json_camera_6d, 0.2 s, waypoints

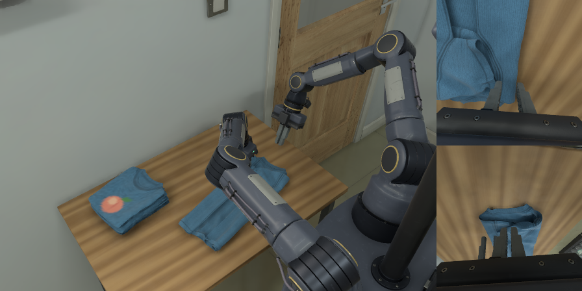R 220 -16 1456, -28 88 38, 74 45 -51, 6. L 96 58 1473, 19 58 79, -73 -45 51, 26. Base. Camera 1105, -2 -72 -69
{"right": {"position": [0.220, -0.016, 1.456], "rotation": [0.618, -0.138, 0.774, 0.735, 0.450, -0.507], "gripper": 0.006}, "left": {"position": [0.096, 0.058, 1.473], "rotation": [-0.654, 0.678, -0.337, -0.732, -0.452, 0.511], "gripper": 0.026}, "base": [0.000, 0.000, 0.000]}

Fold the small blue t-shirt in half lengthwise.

{"right": {"position": [0.220, -0.016, 1.456], "rotation": [0.618, -0.138, 0.774, 0.735, 0.450, -0.507], "gripper": 0.008}, "left": {"position": [0.086, 0.047, 1.450], "rotation": [-0.654, 0.677, -0.338, -0.732, -0.454, 0.508], "gripper": 0.026}, "base": [0.000, 0.000, 0.000]}
